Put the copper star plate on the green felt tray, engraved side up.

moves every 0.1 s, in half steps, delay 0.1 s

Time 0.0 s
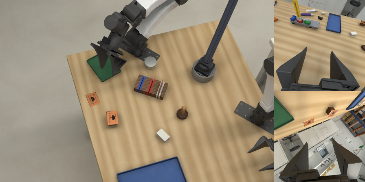C561 R487896487460557428562459433075 L622895395424557468463503593075

hold
R509500504504500495500
R524502511510500490500
R548500516519496482500
R575494516527490477500
R592486514531486478500
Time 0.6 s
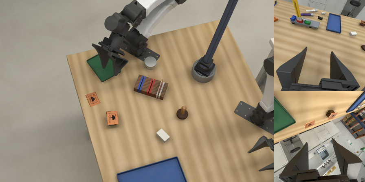C561 R492896488465562430563460433075 L622895395424557468463503593075

R598488513535484483494
R596496514537486487500
R585500516538488493494
R575502516536492499500
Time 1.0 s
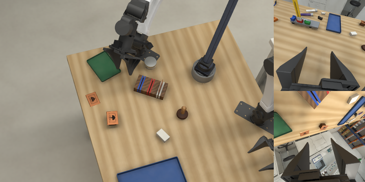C561 R507894487481573434572464440063 L622895395424557468463503593075

R568502513531494505495
R566502509526494509500
R564504508522494514494
R565504503518494516500
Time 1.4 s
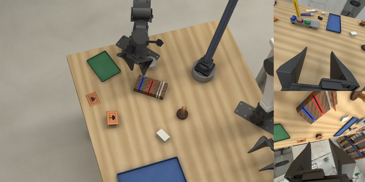C561 R520895488487581443580474445052 L622895395424557468463503593075

R566504499515492521494
R573504492508488523500
R581504485501486526500
R584508480497482525500
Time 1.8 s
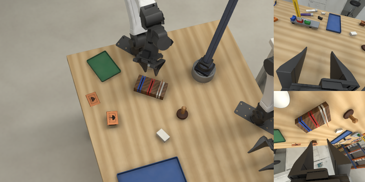C561 R532898489486584447588486455046 L622895395424557468463503593075

R585512479492480524500
R568516483492482521500
R550516487491486516497
R530508487490492510497
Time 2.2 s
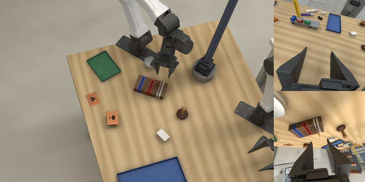C561 R543902489484583447595498468044 L622895395424557468463503593075

R517500488
hold
hold
hold
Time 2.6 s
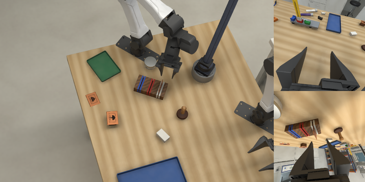C561 R545903489483582445595499470043 L622895395424557468463503593075

hold
R502506491501496498497
R498516486504492498488
R485528474
R473544465504496498489
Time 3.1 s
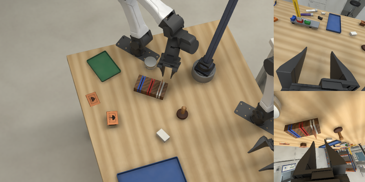C561 R545903488483582445595499470031 L622895395424557468463503593075

R471560471506500499500
R480566480504500498493
R492562491504498498500
R497556500504496501500
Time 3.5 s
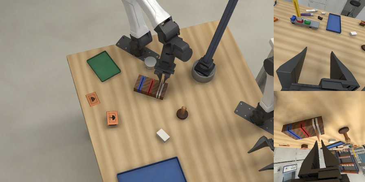C561 R540910484481583447595501467013 L622895395424557468463503593075

R500540500503496500500
R501526498
hold
R501512498501498498487
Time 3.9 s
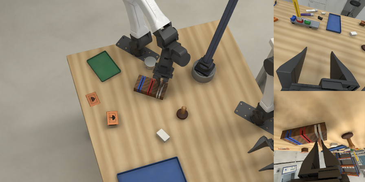C561 R539915484481583448595501468013 L622895395424557468463503593075

hold
hold
hold
hold
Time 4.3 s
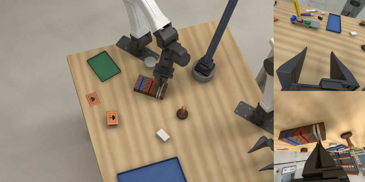C561 R540915484482583447595501469001 L622895395424557468463503593075

hold
R498504506
R495494506504498501500
R494478508506498502500
R490462510508498503500
R481440508505506506500
R469424505501514508500
R450424513502526517500
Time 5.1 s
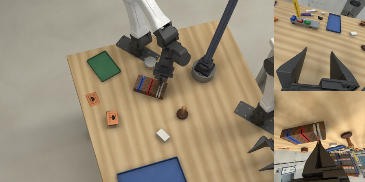C561 R539911484481584449595502469001 L622895395424557468463503593075

R428434526507536525500
R411448539511544533500
R403460547515548536500
R396472553520550540500
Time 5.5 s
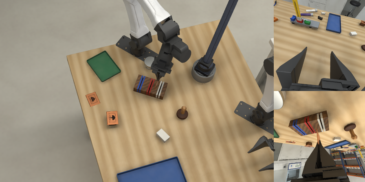C561 R533903486470583453590509458001 L622895395424557468463503593075

R396478553523550539500
R396484553523548539500
R397488551524544538500
R399494552525540536500
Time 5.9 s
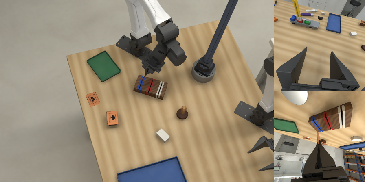C561 R520901492448580471576529442001 L622895395424557468463503593075

R402500554528538536500
R401502556533534537500
R399506559537530537500
R394510556538532536500
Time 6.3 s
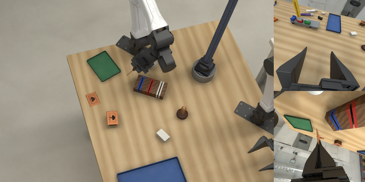C561 R507902498434574491559545433001 L622895395424557468463503593075

R393512547534532535500
R391516546535532533500
R392520545536530532500
R399526542535526526500
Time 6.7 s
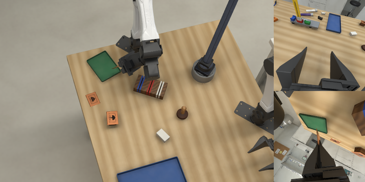C561 R494904505425564517539563433001 L622895395424557468463503593075

R409530539532520521500
R428528534524514515500
R448522526517506510500
R468512516
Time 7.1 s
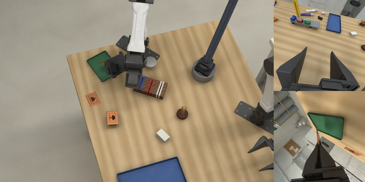C561 R482908511425555536524574438001 L622895395424557468463503593075

hold
hold
hold
R492512504502500504500
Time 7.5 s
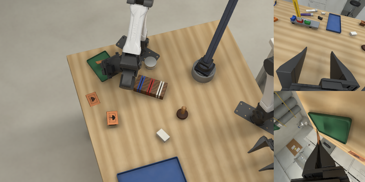C561 R480909512424553537523575439001 L622895395424557468463503593075

R494524505502504504500
R494536508505504504500
R496546509510506503500
R497548510
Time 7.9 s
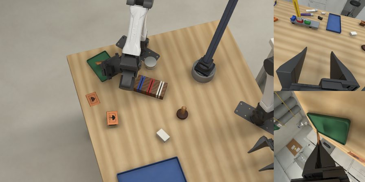C561 R480912512424553538523576440001 L622895395424557468463503593075

R497544508508504503500
R497536508
R497526508502502504510
R496518505500502503507
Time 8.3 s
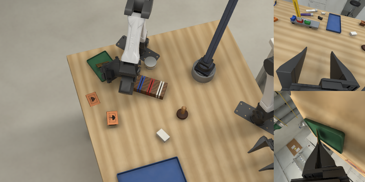C561 R480917513425551542523579443001 L622895395424557468463503593075

hold
R496510505500502503500
R498506506500502503507
hold
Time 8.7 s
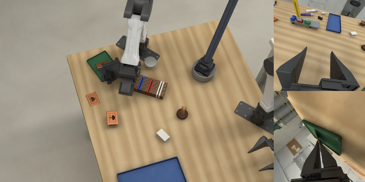C561 R480919513425551541522579443006 L622895395424557468463503593075

hold
hold
R498504506502500501506
hold
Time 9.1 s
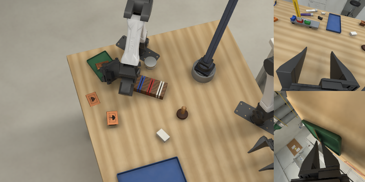C561 R480919513425551541522579443018 L622895395424557468463503593075

R498504506502500501507
hold
R498506506502502501506
hold
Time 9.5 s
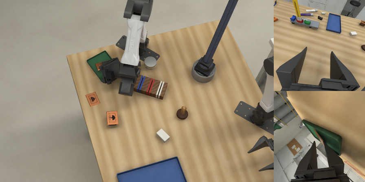C561 R480918513424550542522580444031 L622895395424557468463503593075

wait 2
R502508501497502500500
R502506497
R505502494
R507500490498502499500
R509498484
R512494481
R514482478500502497500
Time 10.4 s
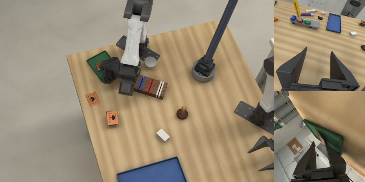C561 R480918513424550542521580444031 L622895395424557468463503593075

R514464481501502496512
R515442484504502495500
R515420486505502496521
R515404484
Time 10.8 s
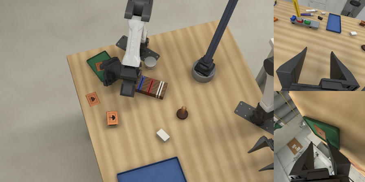C561 R481914510424550542522580444054 L622895395424557468463503593075

R513396482500502497507
R510408483497502498500
R508426486496502499500
hold
